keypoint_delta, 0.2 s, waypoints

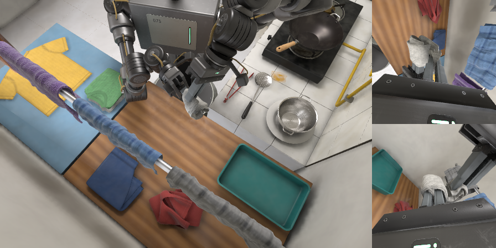R 25 605 310, 59 0 -80, -17 -98 -13, 4. L 9 552 309, -46 82 -34, -66 -57 -48, 7. Base. Camera 1751, -1 93 38, 100 1 0

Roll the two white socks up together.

R500500500499496499500505500 L500500500502502502496497498 B500500500
